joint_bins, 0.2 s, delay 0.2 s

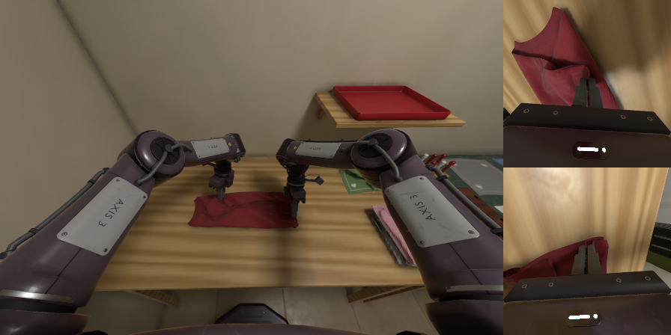R joints 92 8 -137 55 -75 49 40, 486 -171 27, -49 0 -87, -87 -1 49, 3. L joints 92 -4 -143 43 -68 44 19, 568 135 28, -24 14 -96, 83 -48 -28, 3. Torso joints 730. Base. Head 0 45. Camera 140 0 643, 70 0 -71, 0 -100 0

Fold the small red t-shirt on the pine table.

127 127 127 126 127 130 127 12 128 128 128 128 128 128 128 0 128 128 128 128 128 128
